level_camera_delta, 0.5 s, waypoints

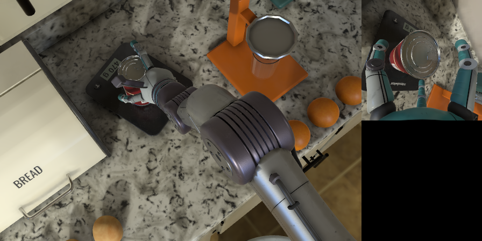R -126 809 407, -45 63 64, 67 -23 70, 119, tips 0 -69 123, 60 34 123, -60 35 123. Camera 918, -5 94 34, 100 5 0

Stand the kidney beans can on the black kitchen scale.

R540425443505500504500i501500500m500500500
